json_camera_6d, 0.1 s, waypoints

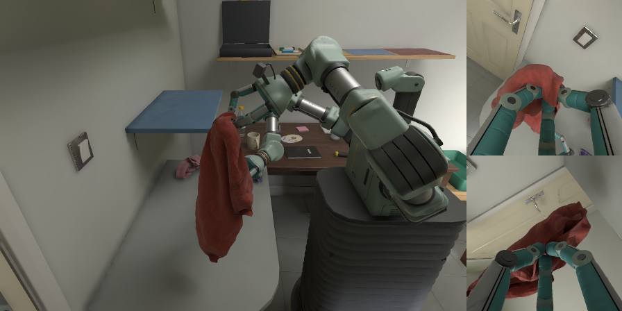R -5 94 893, -65 48 -59, 69 70 -19, 2, tips 0 -7 147, 8 6 148, -8 6 148. L 1 -75 632, -80 57 19, -57 -82 5, 6, tips 0 17 143, 9 2 147, -7 3 147. Base. Camera 1543, -2 -88 -48
{"right": {"position": [-0.005, 0.094, 0.893], "rotation": [-0.321, 0.535, 0.781, 0.690, 0.697, -0.194], "gripper": 0.002, "thumb": [0.000, -0.007, 0.147], "index": [0.008, 0.006, 0.148], "middle": [-0.008, 0.006, 0.148]}, "left": {"position": [0.001, -0.075, 0.632], "rotation": [-0.186, 0.071, -0.980, -0.571, -0.819, 0.049], "gripper": 0.006, "thumb": [0.000, 0.017, 0.143], "index": [0.009, 0.002, 0.147], "middle": [-0.007, 0.003, 0.147]}, "base": [0.000, 0.000, 0.000]}

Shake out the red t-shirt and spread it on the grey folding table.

{"right": {"position": [-0.003, 0.067, 0.895], "rotation": [-0.445, 0.405, 0.799, 0.641, 0.767, -0.031], "gripper": 0.033, "thumb": [0.000, 0.019, 0.129], "index": [-0.024, -0.014, 0.120], "middle": [0.024, -0.013, 0.120]}, "left": {"position": [0.004, -0.059, 0.622], "rotation": [-0.274, 0.066, -0.960, -0.524, -0.847, 0.092], "gripper": 0.026, "thumb": [0.000, 0.002, 0.135], "index": [-0.027, 0.015, 0.119], "middle": [0.027, 0.015, 0.119]}, "base": [0.001, 0.000, 0.000]}
